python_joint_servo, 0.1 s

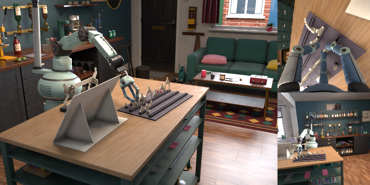R joints 109 64 58 23 29 152, -255 -764 84, -7 -54 -84, 11 83 -54, 17, tips 0 -21 146, 13 7 147, -12 6 147. Torso joints 307. Base. Camera -1714 -1543 683, 84 43 -32, 46 -89 0
arm.servo_j([1.910, 1.116, 1.015, 0.397, 0.502, 2.661])
arm.gripper.move(0.017)
arm.move_thumb(0.000, -0.021, 0.146)
arm.move_index(0.013, 0.007, 0.147)
arm.move_middle(-0.012, 0.006, 0.147)
torso.move(0.307)
base.move(0.000, 0.000, 0.000)

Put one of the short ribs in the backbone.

arm.servo_j([1.914, 1.082, 1.023, 0.387, 0.530, 2.667])
arm.gripper.move(0.002)
arm.move_thumb(0.000, -0.020, 0.147)
arm.move_index(0.005, 0.006, 0.144)
arm.move_middle(-0.004, 0.005, 0.143)
